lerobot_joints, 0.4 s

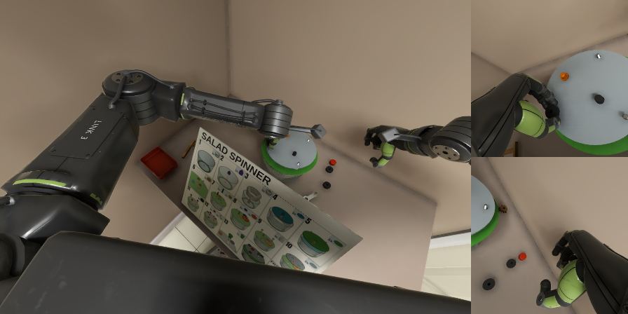R joints 82 81 -90 120 58 -57 48, 455 -348 165, 0 0 -100, 100 0 0, 30, tips 16 16 107, 16 77 108, 6 44 75, -10 40 66, -21 40 59. L joints 85 11 -97 101 47 -83 91, 474 -57 141, 0 0 -100, -100 8 0, 18, tips 16 -30 124, 24 -61 125, 6 -64 125, -10 -40 59, -21 -40 53. Torso joints 444. Base. Head 9 56. Camera 93 8 601, 55 8 -83, 15 -99 0
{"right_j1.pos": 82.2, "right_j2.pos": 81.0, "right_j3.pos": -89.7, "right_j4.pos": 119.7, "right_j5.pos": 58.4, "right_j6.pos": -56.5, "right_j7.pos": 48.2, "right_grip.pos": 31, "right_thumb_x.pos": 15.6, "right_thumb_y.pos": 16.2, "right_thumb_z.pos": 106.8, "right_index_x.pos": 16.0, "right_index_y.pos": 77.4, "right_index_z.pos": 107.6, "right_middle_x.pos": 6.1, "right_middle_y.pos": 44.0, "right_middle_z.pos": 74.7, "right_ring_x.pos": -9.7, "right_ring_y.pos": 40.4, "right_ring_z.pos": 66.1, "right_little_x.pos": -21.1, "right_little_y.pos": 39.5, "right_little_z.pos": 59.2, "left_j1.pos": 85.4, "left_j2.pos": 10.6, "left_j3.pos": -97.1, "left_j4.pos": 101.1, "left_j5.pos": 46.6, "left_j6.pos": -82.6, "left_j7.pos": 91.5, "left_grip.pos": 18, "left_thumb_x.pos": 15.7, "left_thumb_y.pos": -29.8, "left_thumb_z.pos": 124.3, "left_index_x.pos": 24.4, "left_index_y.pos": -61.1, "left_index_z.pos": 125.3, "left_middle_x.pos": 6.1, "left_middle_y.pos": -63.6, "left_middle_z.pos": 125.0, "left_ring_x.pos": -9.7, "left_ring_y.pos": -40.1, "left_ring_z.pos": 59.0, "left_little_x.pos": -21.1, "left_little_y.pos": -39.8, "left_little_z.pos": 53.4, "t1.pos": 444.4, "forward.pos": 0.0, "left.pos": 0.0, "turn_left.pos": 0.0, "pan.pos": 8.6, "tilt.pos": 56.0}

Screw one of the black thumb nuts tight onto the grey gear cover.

{"right_j1.pos": 81.6, "right_j2.pos": 81.0, "right_j3.pos": -90.1, "right_j4.pos": 119.5, "right_j5.pos": 57.7, "right_j6.pos": -55.7, "right_j7.pos": 48.5, "right_grip.pos": 31, "right_thumb_x.pos": 16.2, "right_thumb_y.pos": 16.9, "right_thumb_z.pos": 106.9, "right_index_x.pos": 15.7, "right_index_y.pos": 77.7, "right_index_z.pos": 107.8, "right_middle_x.pos": 6.1, "right_middle_y.pos": 44.4, "right_middle_z.pos": 74.4, "right_ring_x.pos": -9.8, "right_ring_y.pos": 40.2, "right_ring_z.pos": 65.8, "right_little_x.pos": -20.8, "right_little_y.pos": 39.5, "right_little_z.pos": 59.2, "left_j1.pos": 86.5, "left_j2.pos": 20.8, "left_j3.pos": -98.6, "left_j4.pos": 99.9, "left_j5.pos": 61.3, "left_j6.pos": -50.3, "left_j7.pos": 40.9, "left_grip.pos": 3, "left_thumb_x.pos": 17.1, "left_thumb_y.pos": -50.0, "left_thumb_z.pos": 117.7, "left_index_x.pos": 22.3, "left_index_y.pos": -50.9, "left_index_z.pos": 121.7, "left_middle_x.pos": 5.6, "left_middle_y.pos": -55.2, "left_middle_z.pos": 121.1, "left_ring_x.pos": -9.7, "left_ring_y.pos": -41.4, "left_ring_z.pos": 56.7, "left_little_x.pos": -21.0, "left_little_y.pos": -40.7, "left_little_z.pos": 52.0, "t1.pos": 449.4, "forward.pos": 0.0, "left.pos": 0.1, "turn_left.pos": 0.0, "pan.pos": 8.6, "tilt.pos": 56.0}
